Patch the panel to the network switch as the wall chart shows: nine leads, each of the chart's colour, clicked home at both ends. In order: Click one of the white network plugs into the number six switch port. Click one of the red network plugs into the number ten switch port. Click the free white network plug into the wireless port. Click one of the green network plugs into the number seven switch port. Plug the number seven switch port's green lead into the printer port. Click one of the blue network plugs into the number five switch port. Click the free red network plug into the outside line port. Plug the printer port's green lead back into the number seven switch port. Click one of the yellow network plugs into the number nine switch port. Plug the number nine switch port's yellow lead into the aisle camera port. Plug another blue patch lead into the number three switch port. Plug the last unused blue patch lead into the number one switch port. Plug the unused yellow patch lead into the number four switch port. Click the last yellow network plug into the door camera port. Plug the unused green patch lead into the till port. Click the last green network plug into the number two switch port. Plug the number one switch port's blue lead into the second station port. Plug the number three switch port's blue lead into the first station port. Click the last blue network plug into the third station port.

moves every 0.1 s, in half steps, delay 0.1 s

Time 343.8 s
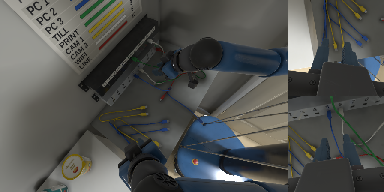C563 R501609335448576539558497582028e608588318 L480602259471587539580500560028e568587228

R608486564489490478500
R606490565490488482500
R605490567491486486500
R603490568492482490500
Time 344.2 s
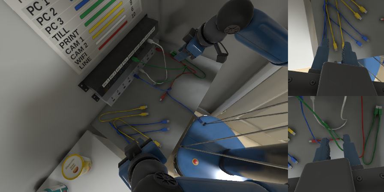C563 R524605348459586529551495586028e620588317 L480602259471587539580500560028e568587228

R601492568493480495500
R594492565494480501500
R585492561497482503500
R568494551501486504500
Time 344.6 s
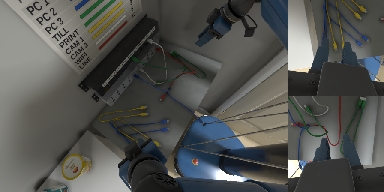C563 R546603362458589517537499593028e627587309 L480602259471587539580500560028e568587228

R549498538503490503500
R525500521502494502500
hold
R500500502
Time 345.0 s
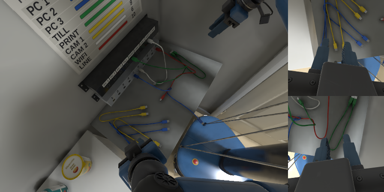C563 R557602370454588514529500596028e625586304 L480602259471587539580500560028e568587228

hold
R500502498500502498500
R495512487497508495500
R488526474496516491500
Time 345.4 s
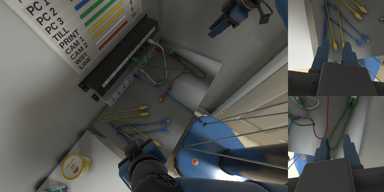C563 R557603370455588514530500595028e625586304 L480602259471587539580500560028e568587228

R479542462499524488500
R475550450503528487500
R471554443510528490500
R469556443517524494500
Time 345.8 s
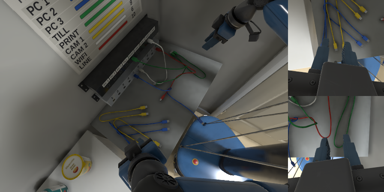C563 R552612361467592523547495588028e632585305 L480602259471587539580500560028e568587228

R465556442523520503500
R460556441525514513500
R456560440527504521500
R449564444526496527500
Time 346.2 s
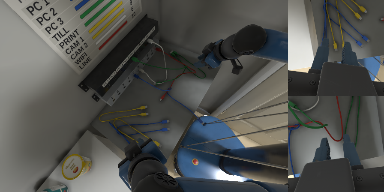C563 R544625348467584543559482579028e642584314 L480602259471587539580500560028e568587228

R435568457521488528500
R425572475513484524500
R422570499506488517500
R429562513502492510500
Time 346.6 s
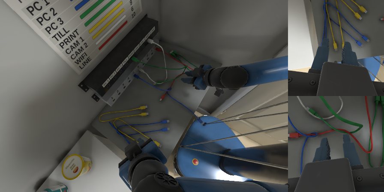C563 R530640340449569551556481581028e638585321 L480602259471587539580500560028e568587228

R445548520
R461532519498498502500
R482514512
R497504505
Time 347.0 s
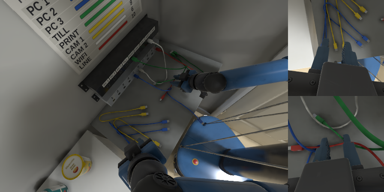C563 R518650344445567550554483582028e628587319 L480602259471587539580500560028e568587228

hold
hold
R491504506500500500496
R482512512
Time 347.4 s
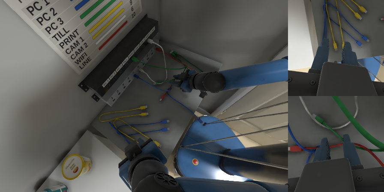C563 R518650344445567550554483582028e627587319 L480602259471587539580500560028e568587228

R477520515502500500500
R474524520
R471524519
R477522515
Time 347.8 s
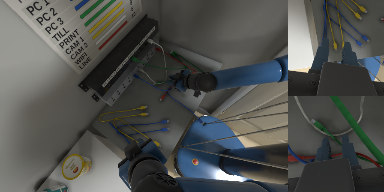C563 R513655348445567550554482582024e621588318 L480602259471587539580500560028e568587228

R482518512
R488512509
R495508505
R498502502
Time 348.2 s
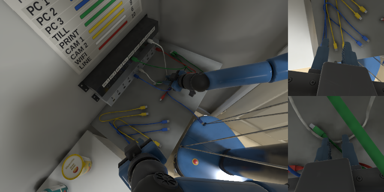C563 R509658350445567550554482582024e615588318 L480602259471587539580500560028e568587228

hold
R500498500500498500476
hold
R502500500500500500500
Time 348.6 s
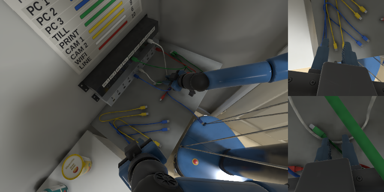C563 R509658351445567550554482583023e615588318 L480602259471587539580500560028e568587228

hold
hold
hold
hold
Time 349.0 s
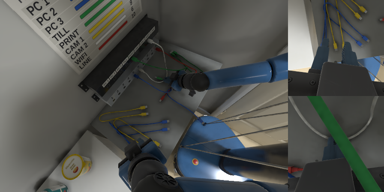C563 R509658351445567550554482583003e615588318 L480602259471587539580500560028e568587228

hold
R508490490
R518478480500498498500
R532470468499492496500
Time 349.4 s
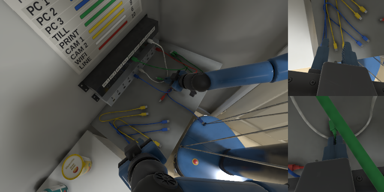C563 R510657349445567550553482583003e616588318 L480602259471587539580500560028e568587228

R546470457496484493500
R557476453495474485500
R560486454494468475500
R552496464495464466500
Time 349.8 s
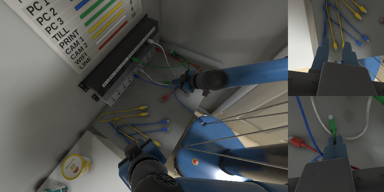C563 R521651340445574540539480590003e629587318 L480602259471587539580500560028e568587228

R540502475494460462500
R533506481492456465500
R529508481489454470500
R527508484487452476500
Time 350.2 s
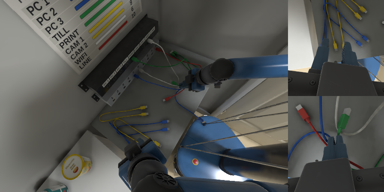C563 R529651334456588520504480598003e634586317 L480602259471587539580500560028e568587228

R522504487486452485500
R520504487486448493500
R520508487487446497500
R520510489487444499500
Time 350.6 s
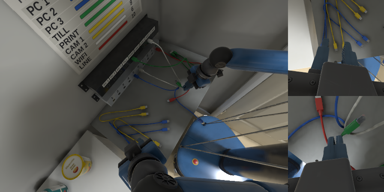C563 R534652332461592495465490593003e633586314 L480602259471587539580500560028e568587228

R516508490489442505500
R513508493490442508500
R515512495492440510500
R514514497494442510500
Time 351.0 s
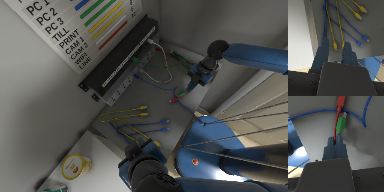C563 R537655329466589471429495570003e629587312 L480602259471587539580500560028e568587228

R512514497494446510500
R510512500495454507500
R508510500497464505500
R506508501497472503500
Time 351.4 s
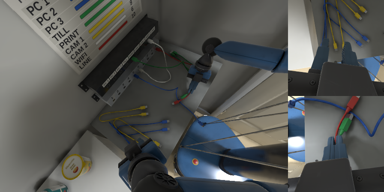C563 R540658329475585454407492537003e620588315 L480602259471587539580500560028e568587228

R506508501497476503500
R504504499498486502500
hold
hold
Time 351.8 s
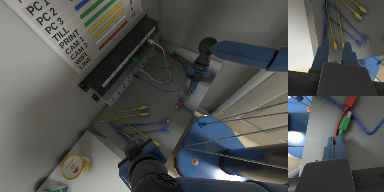C563 R541659329479584450404491526003e618588316 L480602259471587539580500560028e568587228

hold
hold
hold
hold
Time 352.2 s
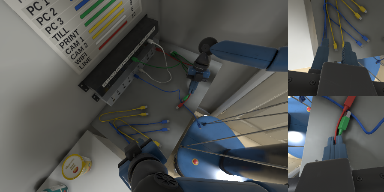C563 R541659329479584451404491526003e618588316 L480602259471587539580500560028e568587228

hold
hold
hold
hold
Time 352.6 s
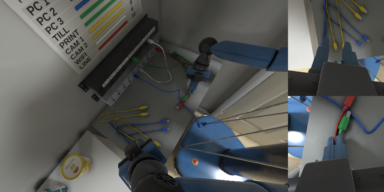C563 R541659329479584451404491526003e618588316 L480602259471587539580500560028e568587228

R507490503498490500500
R513480505496478499500
R522480507496460499500
R531490510499446496500
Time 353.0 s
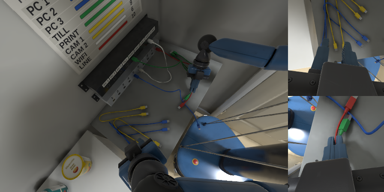C563 R543656330485583447402492515003e617588317 L480602259471587539580500560028e568587228

R531502512503442493500
R529510510504444491500
R523516509504454491500
R516518509504468491500
